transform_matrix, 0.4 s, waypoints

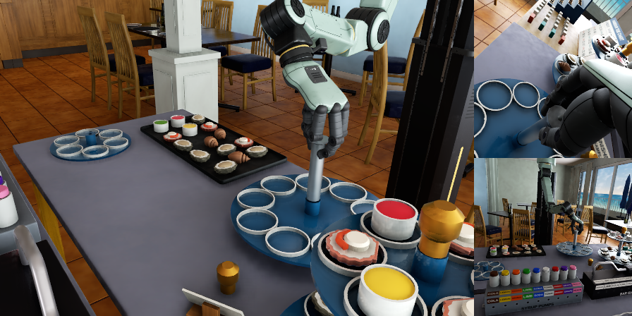R 530 384 201, 0 0 -100, -23 97 0, 17, tips 20 35 148, 32 68 149, 9 74 150, -13 49 76. Base. Camera 903 1034 517, -27 -86 -43, -96 29 1
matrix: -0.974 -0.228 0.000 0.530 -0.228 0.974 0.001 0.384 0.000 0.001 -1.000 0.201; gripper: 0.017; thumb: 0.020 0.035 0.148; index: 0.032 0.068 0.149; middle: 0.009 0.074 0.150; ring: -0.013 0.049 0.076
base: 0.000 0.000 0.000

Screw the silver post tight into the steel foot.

matrix: -0.925 0.379 0.006 0.530 0.379 0.925 0.004 0.383 -0.004 0.006 -1.000 0.202; gripper: 0.002; thumb: 0.023 0.068 0.134; index: 0.027 0.049 0.142; middle: 0.006 0.052 0.140; ring: -0.013 0.049 0.071
